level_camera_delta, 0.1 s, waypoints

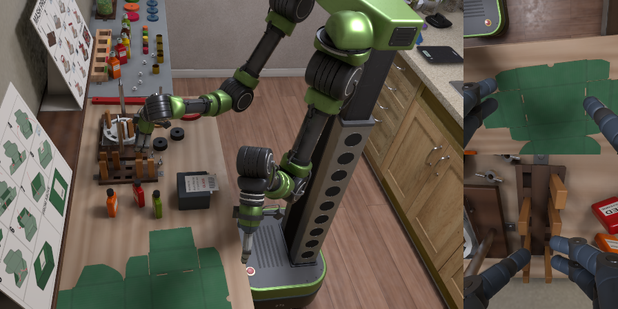R -242 1014 1065, -29 95 -7, 28 2 -96, 20, tips 0 -19 145, 12 18 147, -12 18 147. L 115 907 617, 0 100 0, -2 0 -100, 90, tips 0 54 145, 12 -53 147, -12 -53 147. Base. Camera 1170, 6 69 72, 100 -9 0

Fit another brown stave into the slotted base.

R504533477499515497501t500500500i500499500m500500500 L500500500500499500499t500500500i500500499m500500499 B500500500
